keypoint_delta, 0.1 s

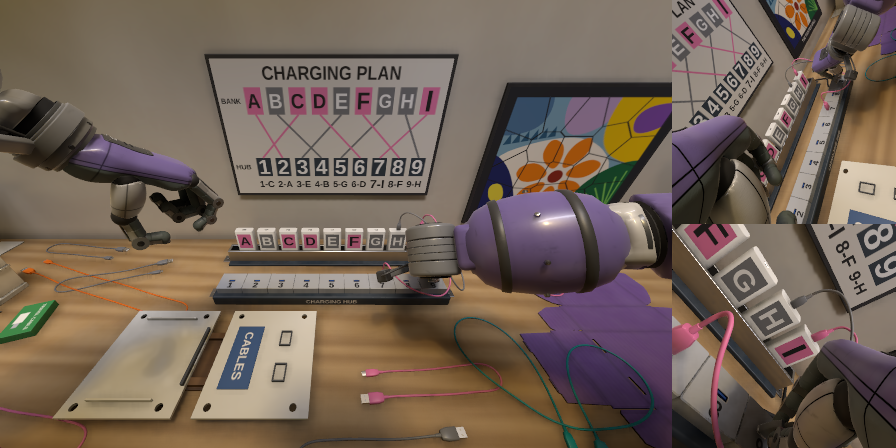R 215 377 385, 44 90 10, 9 -15 98, 0, tips 14 38 125, 17 55 126, 6 45 63, -10 43 56. L -202 188 259, 0 100 0, -72 1 -70, 15, tips 17 -26 106, 17 -68 107, 6 -43 74, -10 -40 66. Base. Head 0 33. Camera 441, 0 54 84, 100 0 0

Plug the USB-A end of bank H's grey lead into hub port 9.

R499502499500500502500500502t503524490i503477489m500500501r500500501 L500500500503500503497500497i500500500m500500500r500500499 B500500500
